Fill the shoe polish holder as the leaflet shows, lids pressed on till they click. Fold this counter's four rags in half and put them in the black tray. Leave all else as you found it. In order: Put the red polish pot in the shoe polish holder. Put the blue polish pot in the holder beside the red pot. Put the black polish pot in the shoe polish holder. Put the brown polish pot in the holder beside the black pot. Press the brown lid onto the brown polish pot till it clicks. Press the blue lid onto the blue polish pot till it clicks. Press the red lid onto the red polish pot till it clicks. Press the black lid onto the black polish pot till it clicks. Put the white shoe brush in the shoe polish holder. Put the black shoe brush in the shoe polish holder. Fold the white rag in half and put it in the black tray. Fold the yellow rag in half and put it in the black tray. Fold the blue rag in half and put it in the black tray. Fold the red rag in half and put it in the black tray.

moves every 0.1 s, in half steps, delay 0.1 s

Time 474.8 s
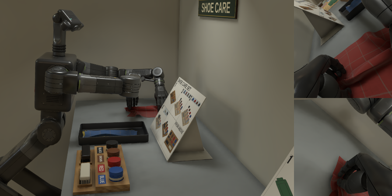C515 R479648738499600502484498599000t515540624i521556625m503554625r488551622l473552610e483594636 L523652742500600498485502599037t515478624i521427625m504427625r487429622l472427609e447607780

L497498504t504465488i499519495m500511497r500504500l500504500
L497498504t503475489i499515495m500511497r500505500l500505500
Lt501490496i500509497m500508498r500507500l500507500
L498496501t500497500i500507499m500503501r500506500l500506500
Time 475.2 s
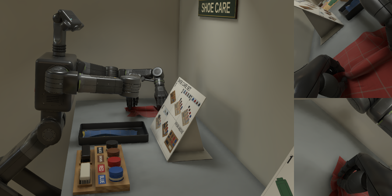C515 R479648738499600502484498599000t515540624i521556625m503554625r488551622l473552610e483594636 L523652743500600498485502599000t517453618i520440623m504439622r487435622l472433609e447607780

Lt499503502i500505499m500500501r500504500l500504500
Lt499505503i500503500m500500501r500504500l500504500
R499498498 Lt499507503i500502500m500500501
Lt499507503i500500501
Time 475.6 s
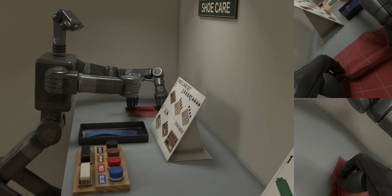C515 R479648738499600502484498599000t515540624i521556625m503554625r488551622l473552610e483594636 L523652743500600498485502599002t516457620i520442624m504440624r487441622l472439609e447607780

Lt499506502r500502500l500502500
Lt499510502i501494501m500495501r500494500l500495500
Lt499510502i501492501m500492502r500491500l500492500
Lt500504502i500497501m500497502r500495500l500495500
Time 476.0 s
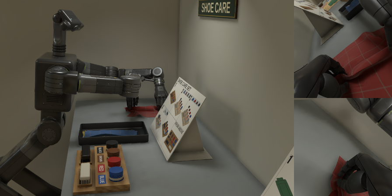C515 R479648738499600502484498599000t515540624i521556625m503554625r488551622l473552610e483594636 L523652743500600498485502599014t515467623i521439625m504438625r487440622l472438609e447607780

Li500499500m500499500r500501500l501500500
Lt501494499i500504499m500502499r500506500l500505500
Lt501488496i500507498m500505498r500506500l500506500
Lt502482494i499510498m500506499
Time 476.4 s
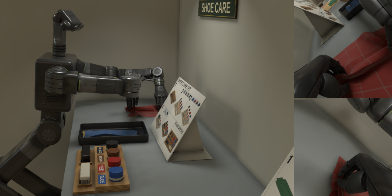C515 R479648738499600502484498599000t515540624i521556625m503554625r488551622l473552610e483594636 L523652743500600498485502599015t515467624i521438625m504437625r487440622l472438609e447607780

L498496496t502478491i499512496m500507498
Lt503477489i499513495m500507497
Lt503478489i500514495m501508497r500502500l500501500
L499496498t503478488i500515494
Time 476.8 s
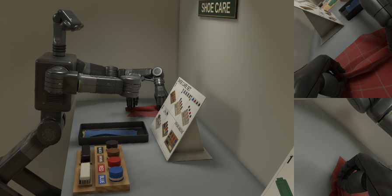C515 R479648738499600502484498599000t515540624i521556625m503554625r488551622l473552610e483594636 L523652743500600498485502599000t516455621i521442624m504443623r487443622l472441609e447607780

Lt503477488i499516493m501506498r500503500l500502500
Lm500506498l500502500
L497496499t502479490i499516494r500502500l500502500
Lt503481491i500516494l500502500
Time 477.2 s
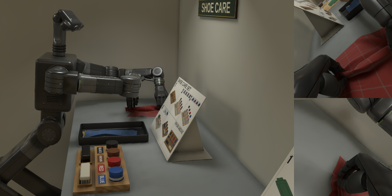C515 R479648738499600502484498599000t515540624i521556625m503554625r488551622l473552610e483594636 L523652743500600498485502599000t516454620i520442625m504443624r487446622l472443609e447607780

Lt502483492i499515495r500501500
Lt501485493i498514495m500505499r500501500l500502500
L498494496t501488495i499513496r500501500
L498492496t501490496i500512496m500504499r500501500
L499488498t500492497i499510497m501503499r500502500
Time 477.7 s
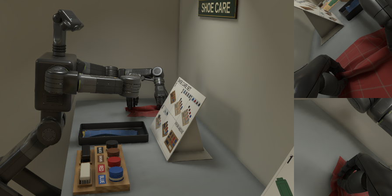C515 R479648738499600502484498599000t515540624i521556625m503554625r488551622l473552610e483594636 L523652743500600498485502599000t516454621i521442625m504445624r487447622l472446609e447607780

L497484499t500495498i499509497m501502499l501501500
L497480499t500497499i499507498m500501500
L497480499t499498500i499506498
L499480498t499499500
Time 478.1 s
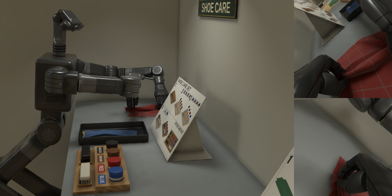C515 R479648738499600502484498599000t515540624i521556625m503554625r488551622l473552610e483594636 L523649743500600498485502599000t516455622i521442626m504445625r487449622l473447609e447606781

L499480498t499500500i500505498
L499484498t500501501i500504499l500501500
L499488498t500502501m501500500
L497492499i500502499
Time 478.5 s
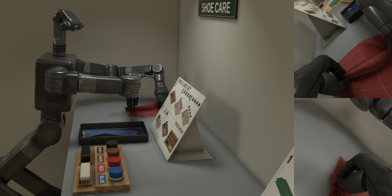C515 R479648738499600502484498599000t515540624i521556625m503554625r488551622l473552610e483594636 L523646744500600498485502599000t515457623i521443625m504445625r487449622l473447609e447605781

Lt500501500r500501500
Lt500501500i500502500
L498498496i500501500
hold
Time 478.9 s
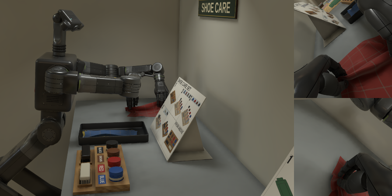C515 R479648738499600502484498599000t515540624i521556625m503554625r488551622l473552610e483594636 L523645744500600498485502599000t515459624i521445625m505445625r487450622l473448609e447604781

Lm499500500
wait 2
R496492497 L496492497t500501500
R496486497 L496486497
R495476496 L496476497
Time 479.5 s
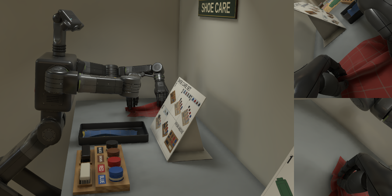C515 R479647738499600502484498599000t515540624i521556625m503554625r488551622l473552610e483593636 L523645743500600498485502599000t515460624i521445625m504445625r487450622l473448609e447604781

R495470494 L495468496
R494464492 L495462496
R494462492 L495460496e503478505
R494460492 L495460496
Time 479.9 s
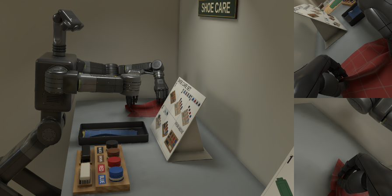C515 R478643738500600502484498599001t515540624i521556625m503554625r488551622l473552610e484591635 L522640743500600498485502599001t515461624i521445625m504445625r487450622l473448609e447603781

R494462492 L495460496
R492462493 L495460494
R492462493500502500500 L495460494
R489462492 L492462493
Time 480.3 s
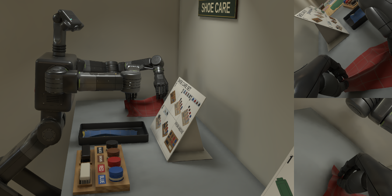C515 R478636736500600502484498599001t515540624i521556625m503554625r488551622l473552610e485587634 L522633743500600498484502599001t515461624i521445625m504445625r487450622l473448609e447599782

R487462489e502474495 L488464490
R485464488e502474490 L487464489
R485464488e501476493 L487462489
R485466488t500498500m501501500r500506500l499507500e501482493 L488464490
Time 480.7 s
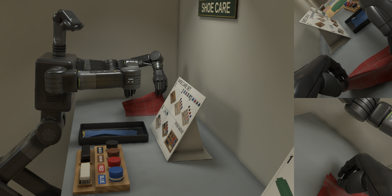C515 R475628735500600502485498599001t515540624i521556625m503554625r488551622l473552610e485582632 L520626741500600498485502599001t515461624i521445625m504445625r487450622l473448609e447596783

R486464487e501480493 L488464490
R486464489l500505500 L488466490
R486468489 L488466490
R488476490 L489474492
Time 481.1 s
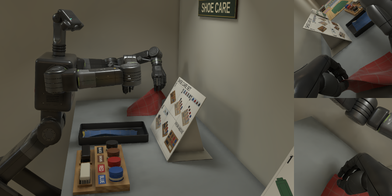C515 R473622733500600502485498599002t515538624i521556625m504555625r488556622l472558610e485578631 L518620740500600498485502599001t515461624i521445625m504445625r487450622l473448609e447594784

R494482492 L493482495
hold
L498494496
hold
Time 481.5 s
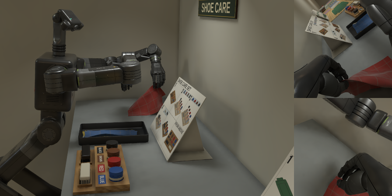C515 R472619732500600502485498599003t515538624i521556625m504555625r488557622l473558610e485576630 L517616739500600498484502599001t515461624i521445625m504445625r487450622l473448609e447593784

hold
hold
hold
hold
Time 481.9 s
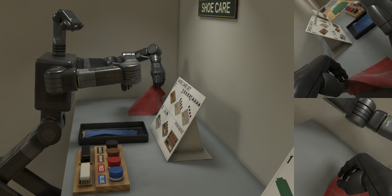C515 R472619732500600502485498599003t515538624i521556625m504555625r488557622l473558610e485576630 L517616739500600498484502599001t515461624i521445625m504445625r487450622l473448609e447593784

hold
hold
hold
hold
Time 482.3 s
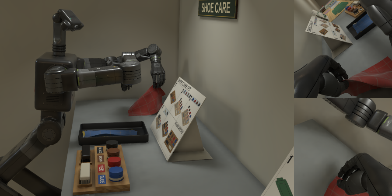C515 R472619732500600502485498599003t515538624i521556625m504555625r488557622l473558610e485576630 L517616739500600498485502599001t515461624i521445625m504445625r487450622l473448609e447593784

Rt500499500m500501500r500501500l500501500
R496498497501500497500t500494500i500506500m500507500r500506500l500506500 L498494496502500499500
R498498496502500495500t500488500i500512500m500512500r500511500l500510500 L497492495501500497500
R501500497502500490500t500484500i500516500m500516501r500516500l500514500 L495484491502500495500
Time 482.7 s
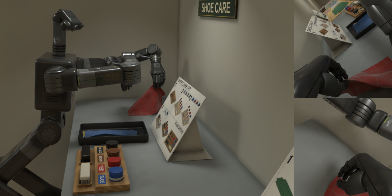C515 R472619732500600502485498599006t515536624i521557625m504557625r488558622l472560610e485576630 L517616739500600498484502599001t515461624i521445625m504445625r487450622l473448609e447593784

R501500497503502487500t500482500i500518500m500517501r500517500l501514500 L495480491502500495500
R501500497503502485500m500512500r500513500l500513500 L494476489502500495500
R500500496502502483500 L494474489501500493500
R502502495502502483500 L494474488501500493500
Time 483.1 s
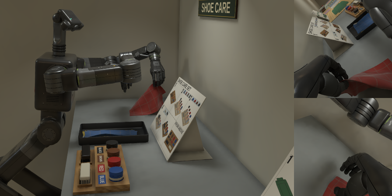C515 R472619732508600504485497599045t515517625i521577625m504577626r487578622l473577610e485574629 L516613738503600499485502599001t515461624i521445625m504445625r487450622l473448609e447592785

R500502496502502483500 L494474489501500493500t500499500
R501502497502504483500 L494474489501500493500
R501502497502504483500e496478502 L495474491501500493500
R501502497502502483500 L495474491501500493500
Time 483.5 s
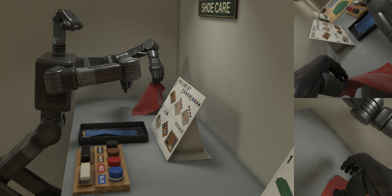C515 R473620732519598505487498599049t515514624i521579625m504579625r487580622l472581610e485572629 L516609736508600499485502599000t515460624i521445625m504445625r487450622l473448609e446590785

R501504497502502481500 L497474490502500495500
R501504497502502483500 L497472490502498495500
R501504497502502483500 L496472488501500493500
R502502495502502483500 L495474491501500493500
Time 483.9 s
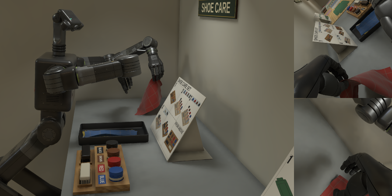C515 R474621732531595506488498599049t515514624i521579625m504579625r487580622l472581610e484568630 L516604734512599500484502599000t515460624i521445625m504445625r487450622l473448609e446589785

R500502496502502483500 L496476493501500493500
R501500497503502487500 L497480495
R501500497501502493500 L497486495501500497500
hold
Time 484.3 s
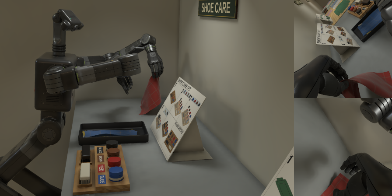C515 R475621731540591507489497599049t515514624i521579625m504579625r487580622l472581610e484567630 L515600734517599500484502599000t515460624i521445625m504445625r487450622l473448609e446587786

L498496496
hold
hold
hold
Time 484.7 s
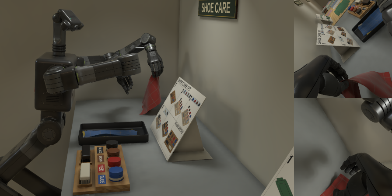C515 R476621731541591506490498599049t515514624i521579625m504579625r487580622l472581610e484567630 L516599733517599501484502599000t515460624i521445625m504445625r487450622l473448609e446587786

hold
hold
hold
hold
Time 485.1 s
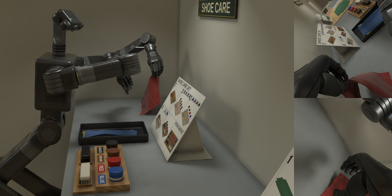C515 R475621731541591506490498599049t515514624i521579625m504579625r487580622l472581610e484567630 L515599733517599501484502599000t515460624i521445625m504445625r487450622l473448609e446587786

hold
hold
hold
hold
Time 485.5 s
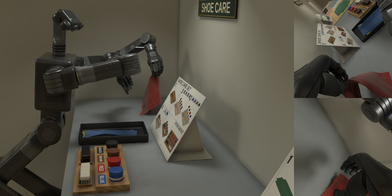C515 R475621731541591506490498599049t515514624i521579625m504579625r487580622l472581610e484567630 L515599733517599501484502599000t515460624i521445625m504445625r487450622l473448609e446587786

hold
hold
hold
L498494496501498497500
L496490497
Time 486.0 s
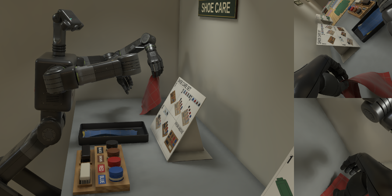C515 R475621731541591506490498599049t515514624i521579625m504579625r487580622l472581610e484567630 L515599733517599501484502599000t515460624i521445625m504445625r487450622l473448609e446587786

L496484497501494497500
L496480497500492500500
L496478497500490500500
L496478497502490499500e494484505
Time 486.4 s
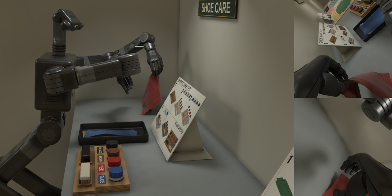C515 R475621731541591506490498599049t515514624i521579625m504579625r487580622l472581610e484567630 L515597733518598501481502598000t515460624i521445625m504445625r487450622l473448609e445586786

L495478498501490497500
L495480498501490497500
L495482498499488498500
L496482497500486500500
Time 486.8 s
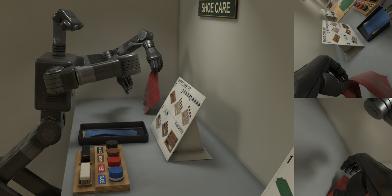C515 R475621731541591506490498599049t515514624i521579625m504579625r487580622l472581610e484567630 L515593733519598503475502597000t515460624i521445625m504445625r487450622l473448609e444584787

L496482497500484500500
L495482498502482499500
L495484498502482499500
L494484497502484499500
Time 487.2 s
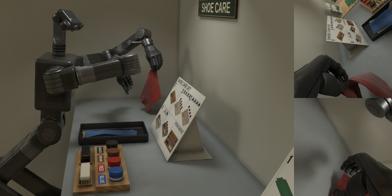C515 R476621731541591506490498599049t515514624i521579625m504579625r487580622l472581610e484567630 L514590734519598505465502593000t515460624i521445625m504445625r487450622l473448609e443582788

L495486498499484498500
L495486498499482498500
L496486500500482500500
L495486498502482499500
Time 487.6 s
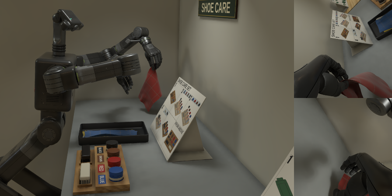C515 R475621731541591506490498599049t515514624i521579625m504579625r487580622l472581610e484567630 L514588734519598507454502589000t515460624i521445625m504445625r487450622l473448609e442581789

L495486498502484499500
L495488498502484499500
L496490497500488500500
L496494497500492500500
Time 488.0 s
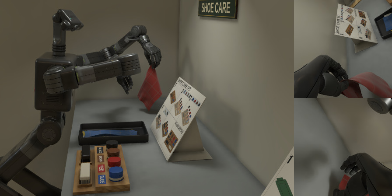C515 R475621731541591506490498599049t515514624i521579625m504579625r487580622l472581610e484567630 L513586734518598510444502583000t515460624i521445625m504445625r487450622l473448609e441579790

hold
hold
L499496498
hold
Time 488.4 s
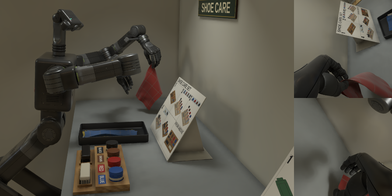C515 R476621731541591506490498599049t515514624i521579625m504579625r487580622l472581610e484567630 L513585734518598510441502581000t515460624i521445625m504445625r487450622l473448609e441579790

hold
hold
hold
hold
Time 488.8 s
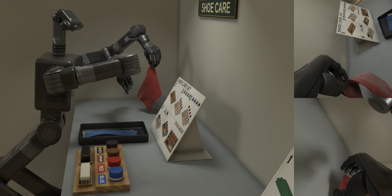C515 R475621731541591506490498599049t515514624i521579625m504579625r487580622l472581610e484567630 L513585734518598511441502581000t515460624i521445625m504445625r487450622l473448609e441579790

hold
hold
hold
hold
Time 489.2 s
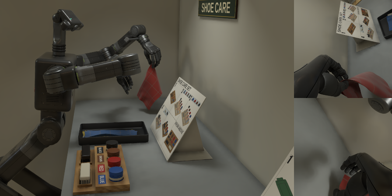C515 R475621731541591506490498599049t515514624i521579625m504579625r487580622l472581610e484567630 L513585734518598511441502581000t515460624i521445625m504445625r487450622l473448609e441579790

hold
hold
hold
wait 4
Rt500503500i500499500r500498500l500499500 L498498496500496500500
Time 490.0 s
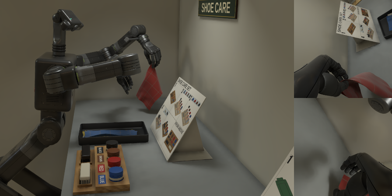C515 R475621731541591506490498599049t515514624i521579625m504579625r487580622l472581610e484567630 L513585734518598510441502581000t515460624i521445625m504445625r487450622l473448609e441579790

R503496496499502498500t500508499i500497500m500499500 L501498497500494500500
R507496496498504496500t500503500i500499500m499500500 L505498497502490499500
R512494494498504496500t500499500i500499500m500499500 L509498495502486499500
R514494493496504497500m500499500 L511498494500482500500
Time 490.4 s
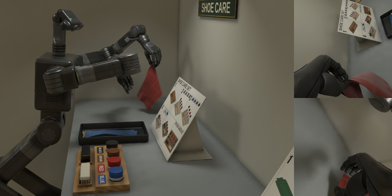C515 R477621731543590505491499600044t515519624i521578625m504578625r487578622l472580610e484567631 L514585734517598512438502578000t515460624i521445625m504445625r487450622l473448609e441579789

R516494492496506497500e501506502 L511498494500480500500
R514494493495506496500e502512504 L511498494500478500500
R514494493495506496500e502514504 L511498494500478500500
R515494494495506496500 L512498496500480500500
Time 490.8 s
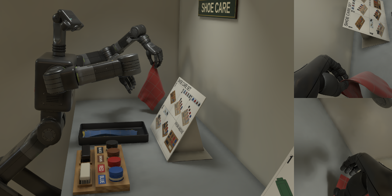C515 R480620730545590501495502600046t515517624i521578625m504578625r487578622l472580610e484567630 L516586734515598514427502569000t515460624i521445625m504445625r487450622l473448609e443578788

R515494494496506497500 L512498496502480499500
R514494493496506497500 L512500496502480499500
R516492492496506497500 L511498494499480498500
R516494492495506496500 L511498494499480498500
